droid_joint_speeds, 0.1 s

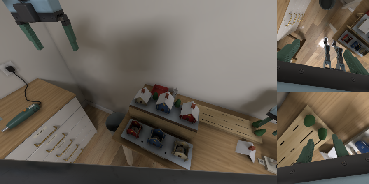R joints 109 77 -121 74 -81 65 -133, 406 -628 898, 1 0 -100, -79 -61 0, 46. L joints -17 145 40 88 135 -87 31, 471 287 1261, 1 0 -100, 0 -100 0, 110. Torso joints 491. Base. Camera 128 4 1416, 69 3 -72, 5 -100 0

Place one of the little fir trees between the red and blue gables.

[-0.14, -0.07, -0.01, -0.07, 0.06, -0.14, -0.02, 0.58, 0.00, 0.00, 0.00, 0.00, 0.00, 0.00, 0.00, 0.00, 0.000, 0.000, 0.000, 0.00]
